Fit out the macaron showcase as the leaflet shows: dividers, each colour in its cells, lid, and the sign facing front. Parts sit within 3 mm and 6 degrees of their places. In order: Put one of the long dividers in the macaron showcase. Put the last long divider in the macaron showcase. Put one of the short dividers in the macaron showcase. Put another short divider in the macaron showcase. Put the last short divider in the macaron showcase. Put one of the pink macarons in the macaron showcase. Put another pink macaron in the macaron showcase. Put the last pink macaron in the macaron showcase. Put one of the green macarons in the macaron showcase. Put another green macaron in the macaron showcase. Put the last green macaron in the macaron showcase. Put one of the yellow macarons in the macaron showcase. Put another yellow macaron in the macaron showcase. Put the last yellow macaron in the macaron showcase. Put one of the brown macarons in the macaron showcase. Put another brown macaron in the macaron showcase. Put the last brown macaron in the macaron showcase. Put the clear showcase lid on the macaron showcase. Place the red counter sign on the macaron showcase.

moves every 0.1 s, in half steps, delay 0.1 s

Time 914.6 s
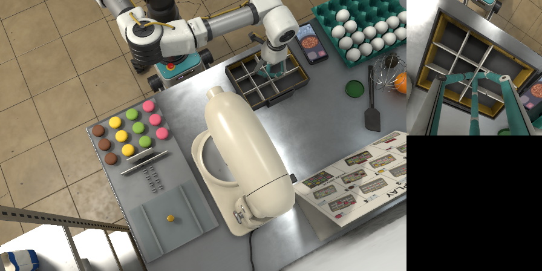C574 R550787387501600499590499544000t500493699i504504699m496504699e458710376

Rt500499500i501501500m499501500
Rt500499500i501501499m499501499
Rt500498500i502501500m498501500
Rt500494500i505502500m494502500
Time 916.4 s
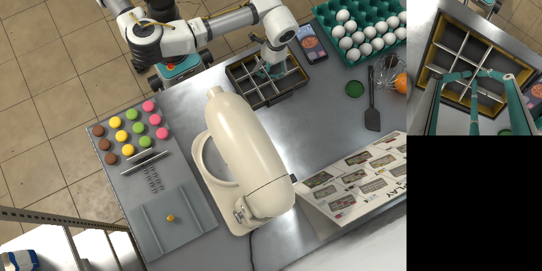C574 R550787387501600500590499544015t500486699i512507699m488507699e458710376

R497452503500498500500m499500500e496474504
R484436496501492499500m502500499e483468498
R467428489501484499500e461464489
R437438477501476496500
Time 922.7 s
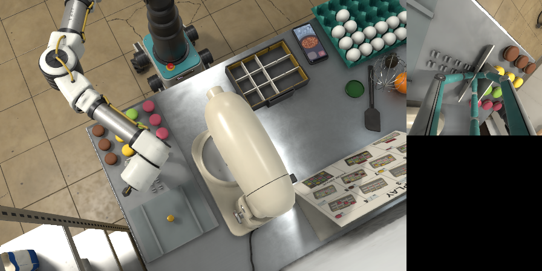C574 R444789309484594531458466584000t500492699i504503699m496503699e399717362

R503480500
R504466496e523486502
R507450495
R508430500500502500500
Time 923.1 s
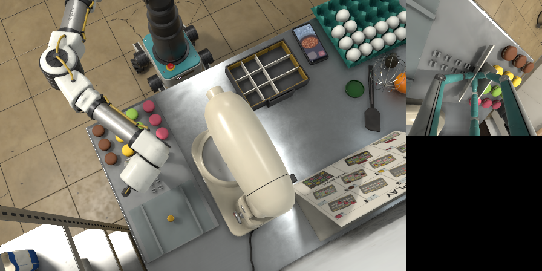C574 R444787309485594531458466584000t500493698i504503699m496503699e400716362

R513418512499506499500
R527424544497514500500
R547442579497522500500e464466510
R562464604497528500500e451476509
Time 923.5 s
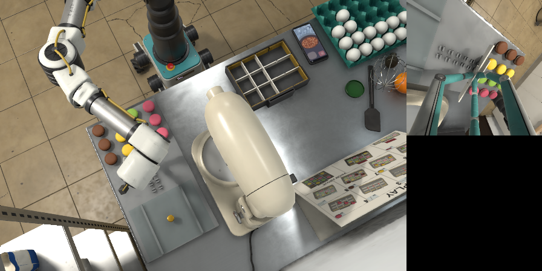C574 R447775310486594530461467586000t500493698i504503699m496503699e401710363

R569482613497534497500e452482510
R572492616497538497500e457486512
R574494617497540497500
R574496620497542497500
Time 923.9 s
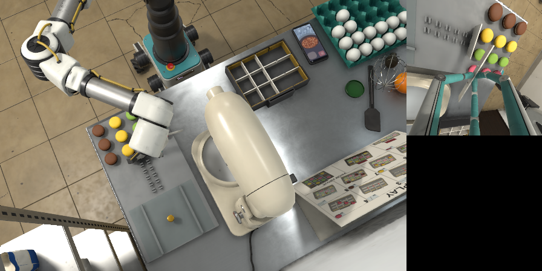C574 R459770328492595530477469592000t500493698i504503699m496503699e392705365

R575496619497544497500
R575494619496546496500e481482509
R577494615496546496500e493478507
R585496606497546497500e509476505
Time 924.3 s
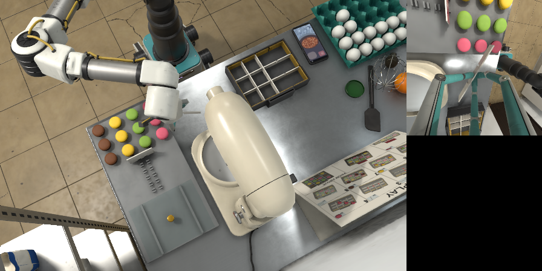C574 R472770349501596527502473596000t500493698i504503699m496503699e388703367

R596496594496546499500e533478500
R606498577496548499500e554476498
R614496565494548500500e568470500
R620496556494548500500e581472501
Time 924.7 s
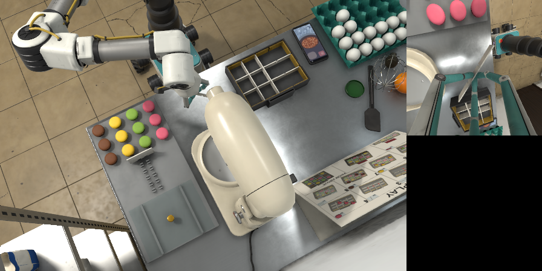C574 R489770365509597523529476593000t500493698i504503699m496503699e393697367

R624496555494546500500e592474504
R627496552494546500500e599470510
R628494553494546500500e605472516
R627494552494544500500e611470524
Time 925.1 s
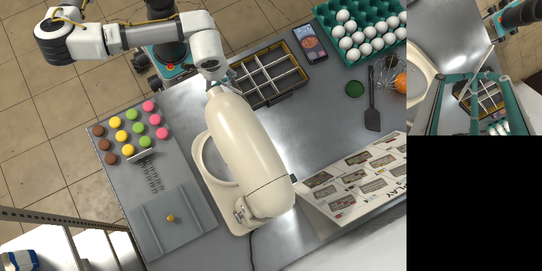C574 R510770374513598516554479582000t500493698i504503699m496503699e410691368

R628496553496542502500e617478529
R627496552496540502500e617478538
R627496552496538502500e621486544
R624496549496536502500e616494548
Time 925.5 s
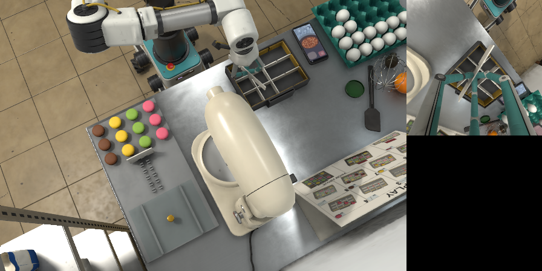C574 R533769382515598510574482565000t500493698i504503699m496503699e431686374

R616498548497532500500e611500551
R601504541497524500500e595506547
R583508534497518500500e578510542
R557516523499512499500
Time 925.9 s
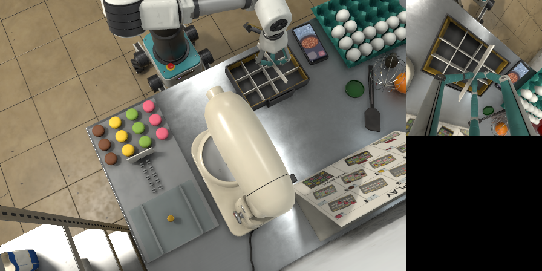C574 R554769390515599505585485550000t500493698i504503699m496503699e452685383

R535526516
R516528509
R506526505
R502520504
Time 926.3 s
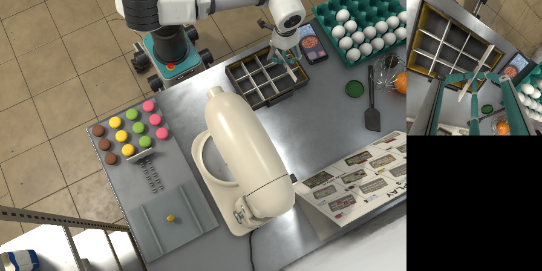C574 R562773393515599504588485545000t500493698i504503699m496503699e460688386

R500514503
hold
R500502503
hold
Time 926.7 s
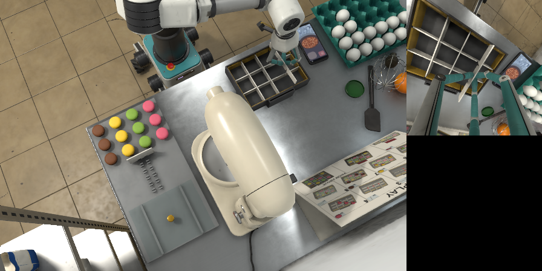C574 R562776393516599504588484545000t500493698i504503699m496503699e460689386

hold
hold
hold
R500500503
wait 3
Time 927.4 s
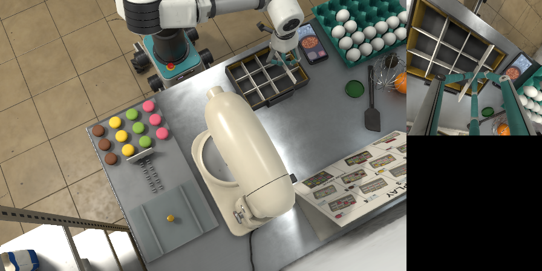C574 R562777393516599504588484545000t500493698i504503699m496503699e460689386

hold
R501502501
R500508500500500503500
R501510501
R500510503
R500506506
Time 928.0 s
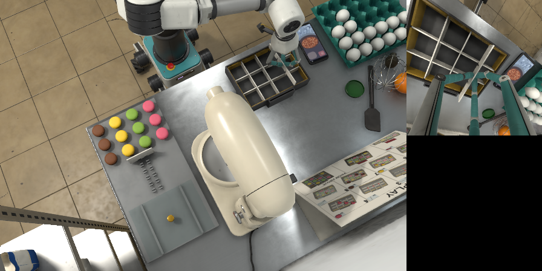C574 R562778393514599504588485545000t500493698i504503699m496503699e461690386

R497504509
R497504506501500501500
R499506504504500501500
R501508501506500503500
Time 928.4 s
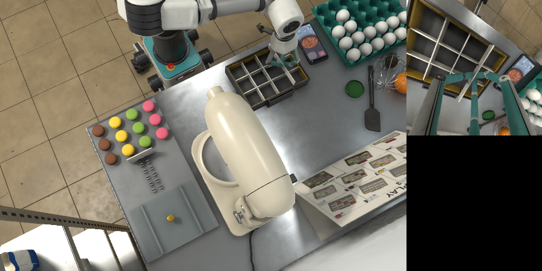C574 R562780393514599504588485545000t500493698i504503699m496503699e461691385

R503508500506500503500
R504506501
R504504504
R504500504
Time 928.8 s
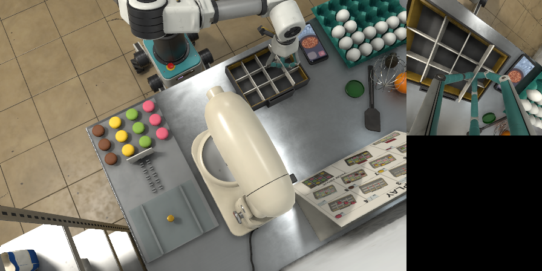C574 R562781393513599508588485545000t500493698i504503699m496503699e462693385

R506500505
R509500505
hold
R505500507
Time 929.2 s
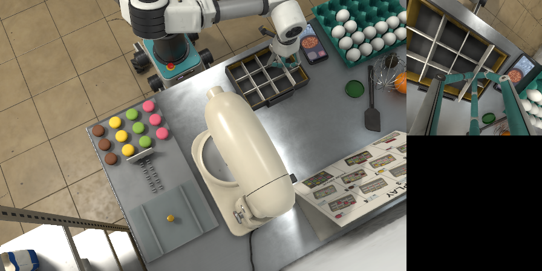C574 R563781393513599508588485545000t500492698i504503699m496503699e463694385

R500500506e503498503
R497500503
R496502502
R496504499
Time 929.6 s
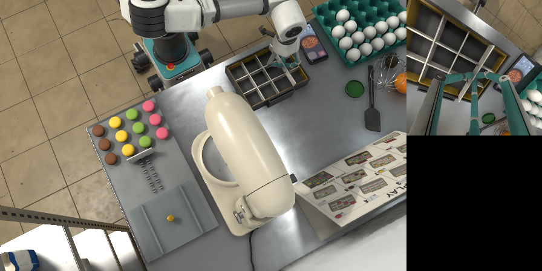C574 R563782394513599508588485545000t500493698i504503699m496503699e463693386

R497504497
R499506499
R500508503
R500510506
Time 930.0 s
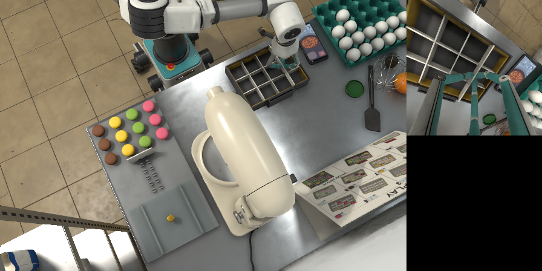C574 R562783393513599508588485545000t500493698i504503699m496503699e462694385

R500510506
R500510503
R501510501
R501510501
